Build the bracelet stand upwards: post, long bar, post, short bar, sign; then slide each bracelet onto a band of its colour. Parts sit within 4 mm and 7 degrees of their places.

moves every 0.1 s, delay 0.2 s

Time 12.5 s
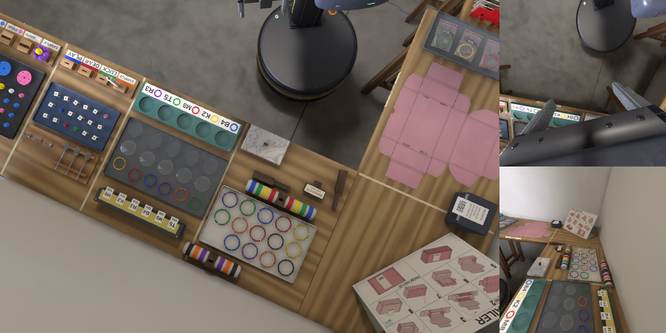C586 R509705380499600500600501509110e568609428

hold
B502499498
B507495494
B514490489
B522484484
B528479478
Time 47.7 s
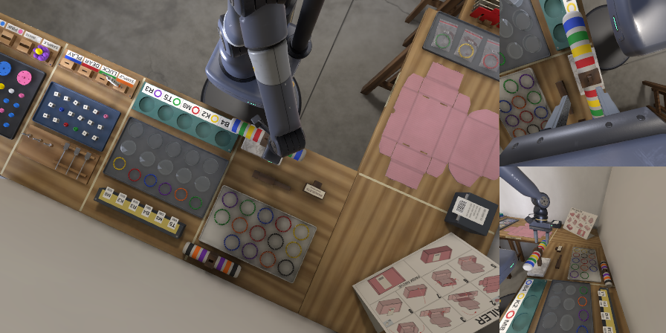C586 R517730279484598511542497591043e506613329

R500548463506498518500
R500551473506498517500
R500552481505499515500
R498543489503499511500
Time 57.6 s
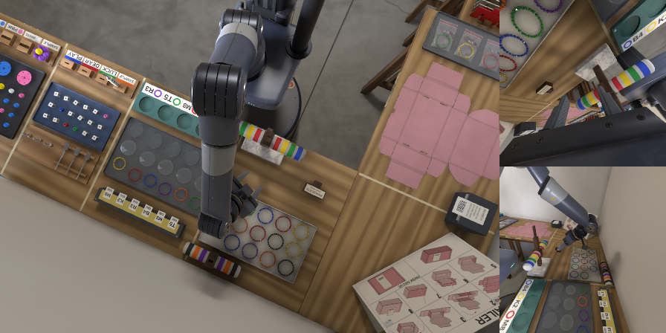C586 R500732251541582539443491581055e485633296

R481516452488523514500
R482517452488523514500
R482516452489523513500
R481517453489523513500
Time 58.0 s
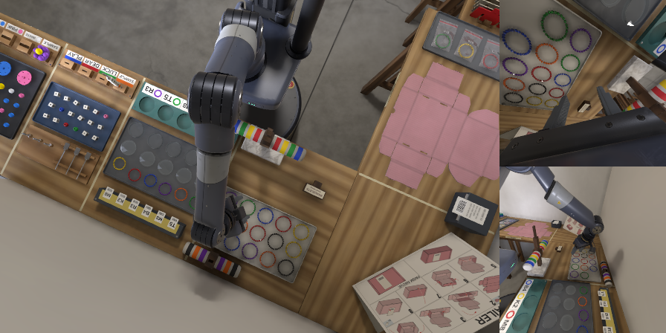C586 R492739230532594511475497597055e484637293

R480517454488522513500
R480518453487523513500
R480518453488523513500
R480518454488523513500
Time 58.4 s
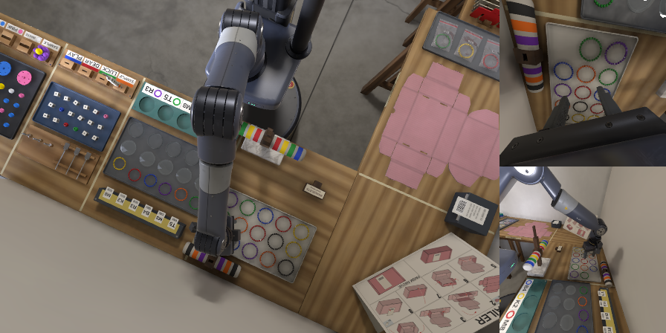C586 R483747209514598488509511599055e485644287

R481519458489521512500
R483519464490517510500
R487518473492512507500
R492517483495507504500
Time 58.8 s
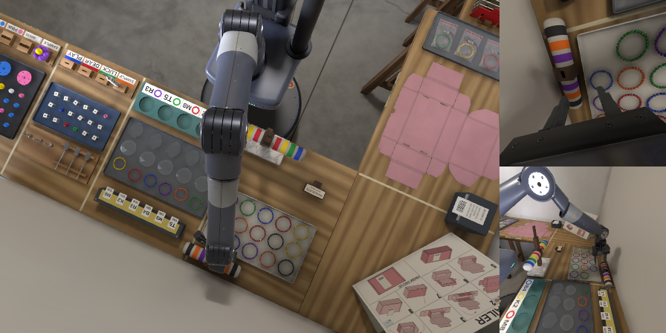C586 R474755191491596472535529589055e487656280

R496511492498503502500
hold
hold
hold
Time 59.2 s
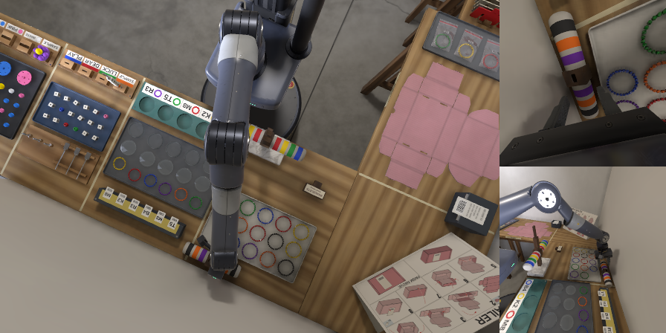C586 R472760186485594470540534585055e487662277

hold
R497507499499500500500
R495514496
R495518495
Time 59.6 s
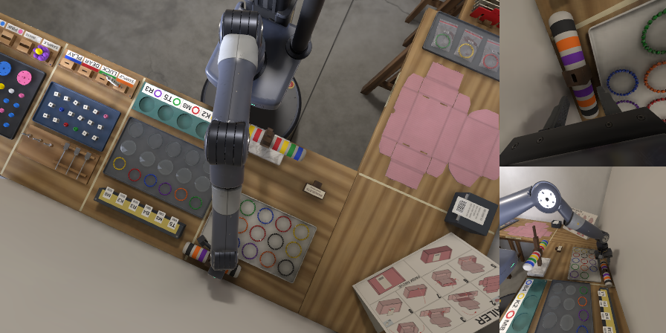C586 R472761185485594469540534585055e487663276

R496518495
R497517496
R497513496
R498507498
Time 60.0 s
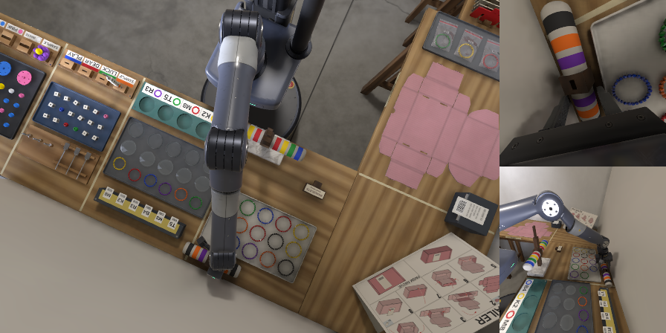C586 R470770183485594469540534585055e486671274

hold
hold
R500498501500500500460
R500498501500500500460
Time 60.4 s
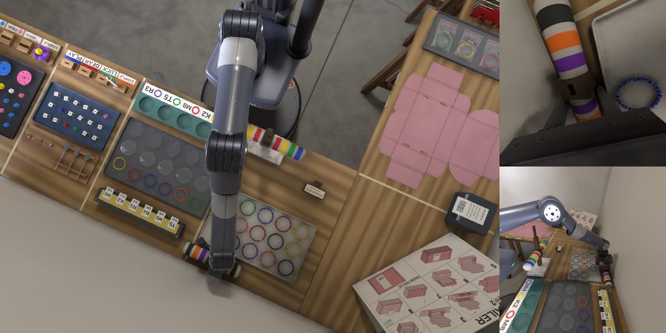C586 R469772182485594469540535585055e486673273

R500499501500500499460
R500499501500500499460
R500499501500500500490
R500499501499500500490
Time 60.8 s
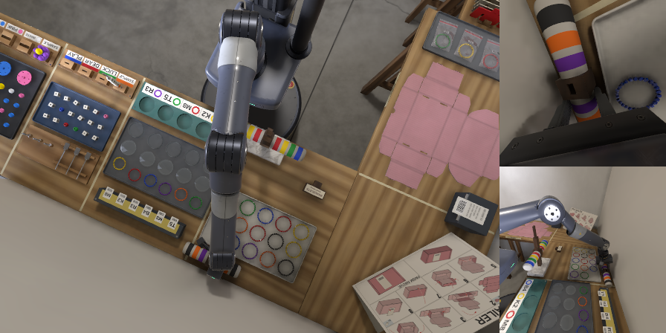C586 R470771182486594469540534585044e486673273

R500499501499500500490
hold
hold
hold
hold
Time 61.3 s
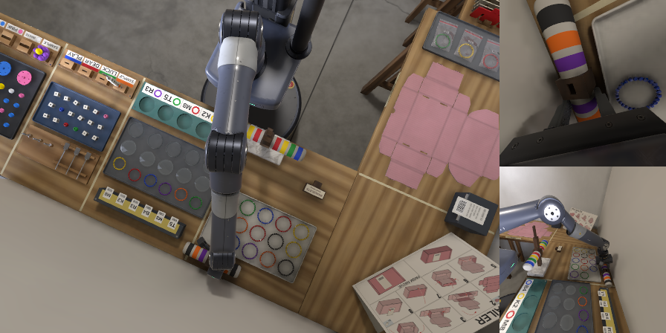C586 R470771182485594468540535585043e486673273

R500489501
R500477501
R502465504500500500500
R505459510501500500500
R513453521
